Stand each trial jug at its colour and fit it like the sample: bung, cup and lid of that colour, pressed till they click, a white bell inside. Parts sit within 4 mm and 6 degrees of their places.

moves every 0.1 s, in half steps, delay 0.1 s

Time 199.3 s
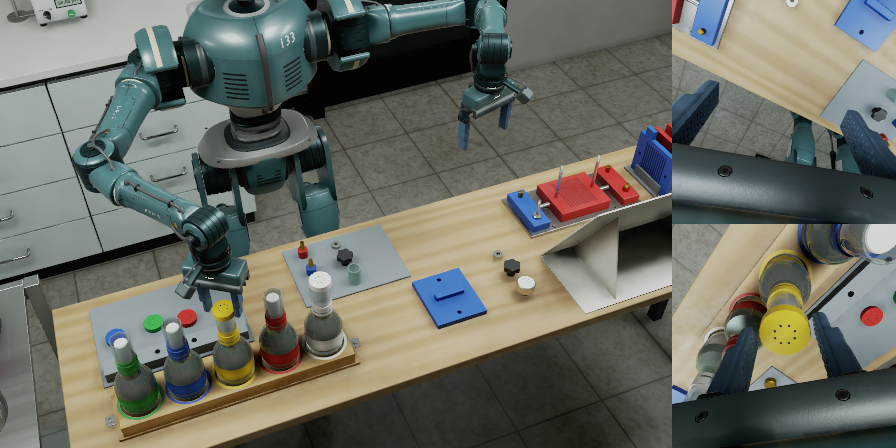C543 R439787495500600500403500526051e383736544 L576767598500600500419500441110e581729671

R485466512500500500504
R459476532
R438494546e415496523
R426508556e408498529
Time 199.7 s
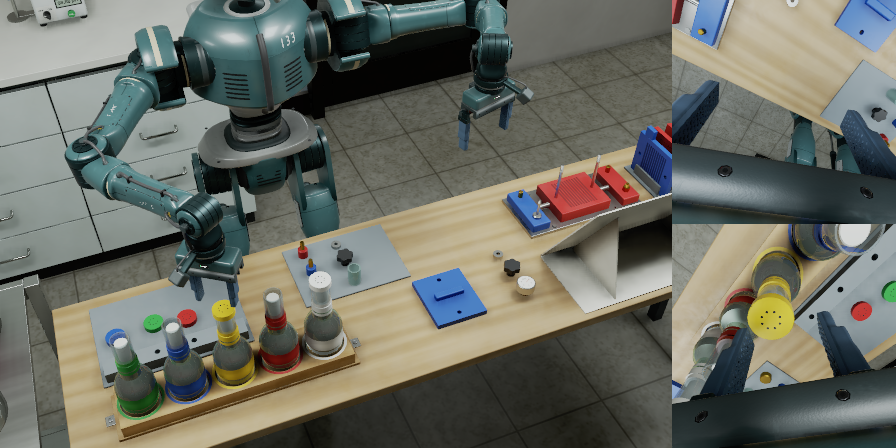C543 R435781498500600500403500526058e378734545 L576768598500600500419500441110e581729671

R423522559
R424540556
R433556550
R439570542
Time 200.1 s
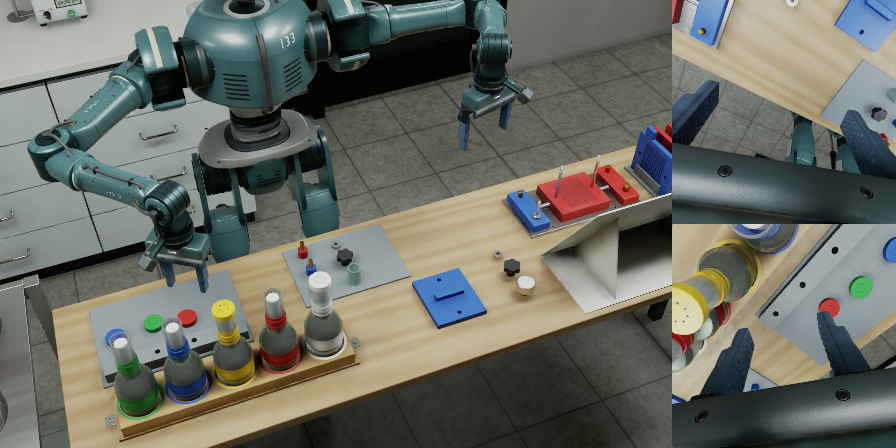C543 R417787512500600499403500526058e354736555 L576768598500600500419500441110e581729671

R446578538
R450582537
R450582537
R448580537
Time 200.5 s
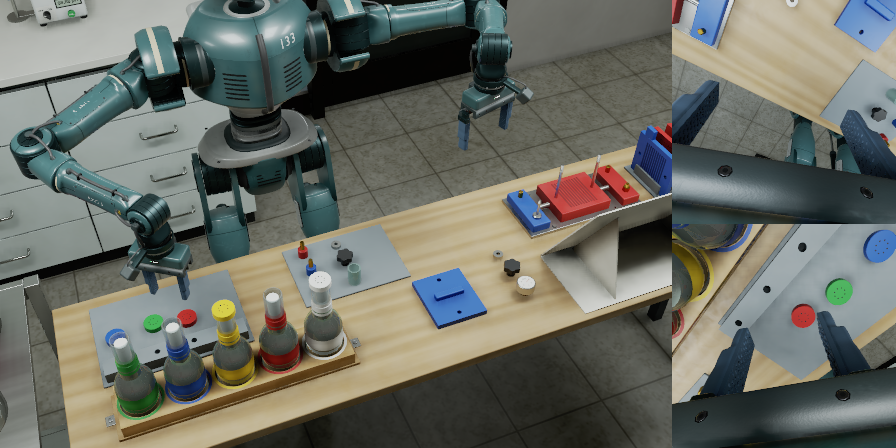C543 R405805520500600500403500526058e344741564 L576768598500600500419500441110e581729671

R448580537
R450580538e466502536
R454580537499500498500
R461580531
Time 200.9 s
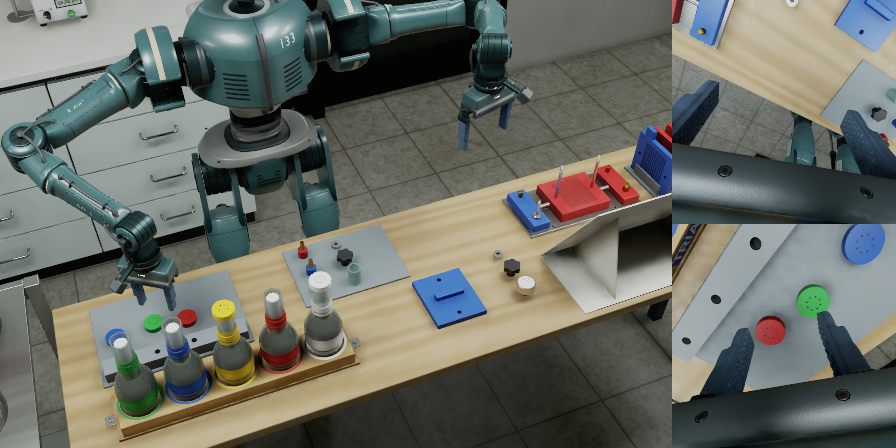C543 R394822529500600500403500526058e337743571 L576767598500600500419500441110e581729671

R471572522
R484556511
R495536504
hold
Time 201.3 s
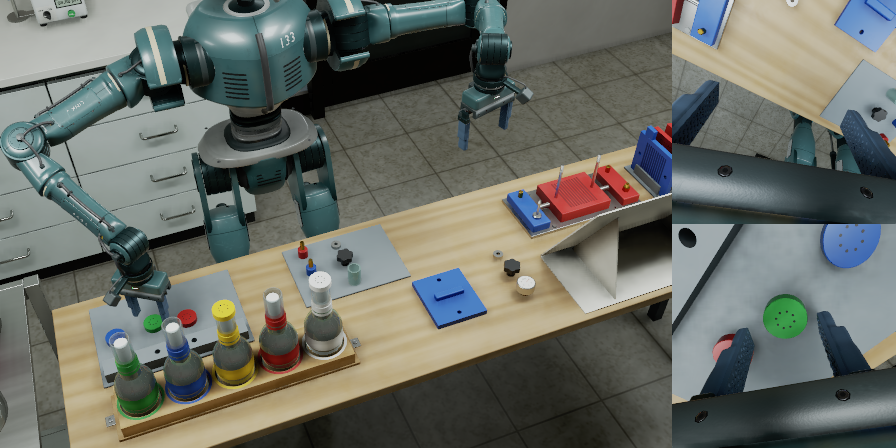C543 R389836533500600500403500525058e337746573 L576768598500600500419500441110e581729671

hold
hold
R500500500
R500502500
R500510500
